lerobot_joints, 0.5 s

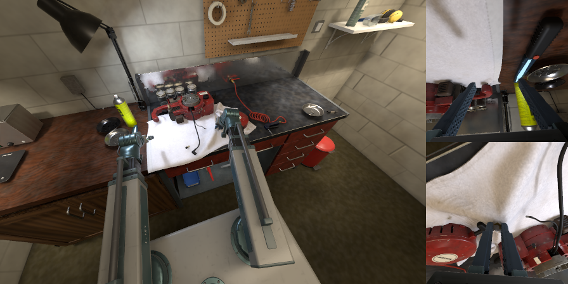R joints 13 40 40 12 -59 11, 647 -266 80, 54 5 -84, 37 88 29, 14. L joints 0 9 33 0 -45 -1, 663 170 112, 71 0 -71, 1 100 0, 80. Torso joints 692. Camera 34 -25 737, 60 -20 -77, -32 -95 0
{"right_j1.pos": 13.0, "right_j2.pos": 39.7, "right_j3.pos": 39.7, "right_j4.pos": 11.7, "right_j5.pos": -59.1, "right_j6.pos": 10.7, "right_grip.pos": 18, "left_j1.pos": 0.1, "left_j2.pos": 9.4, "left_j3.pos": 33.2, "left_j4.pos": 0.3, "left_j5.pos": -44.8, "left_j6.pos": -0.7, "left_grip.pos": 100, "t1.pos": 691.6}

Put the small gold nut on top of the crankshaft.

{"right_j1.pos": 13.4, "right_j2.pos": 35.7, "right_j3.pos": 35.7, "right_j4.pos": 13.0, "right_j5.pos": -57.3, "right_j6.pos": 9.8, "right_grip.pos": 10, "left_j1.pos": 0.1, "left_j2.pos": 9.2, "left_j3.pos": 33.0, "left_j4.pos": 0.3, "left_j5.pos": -44.8, "left_j6.pos": -0.7, "left_grip.pos": 100, "t1.pos": 691.7}
